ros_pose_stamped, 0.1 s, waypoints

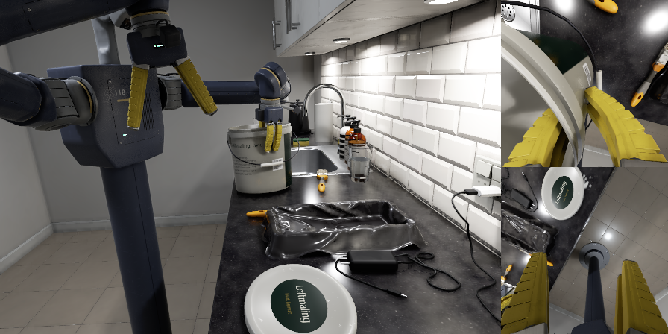R 499 -303 341, 8 6 -99, -67 -74 -10, 110. L 464 227 167, -9 9 -99, 69 -72 -13, 1. Camera 877 -761 409, -43 86 -27, 90 43 -6
right_pose: {position: {x: 0.4989, y: -0.3032, z: 0.3405}, orientation: {x: -0.932, y: 0.360, z: -0.028, w: 0.043}}
right_gripper: {position: 0.1101}
left_pose: {position: {x: 0.4641, y: 0.2266, z: 0.1671}, orientation: {x: -0.926, y: -0.372, z: 0.027, w: 0.061}}
left_gripper: {position: 0.0010}

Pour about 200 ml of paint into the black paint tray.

right_pose: {position: {x: 0.5036, y: -0.3066, z: 0.3249}, orientation: {x: -0.924, y: 0.371, z: -0.048, w: 0.076}}
left_pose: {position: {x: 0.4664, y: 0.2214, z: 0.1895}, orientation: {x: -0.926, y: -0.373, z: 0.020, w: 0.048}}
left_gripper: {position: 0.0004}
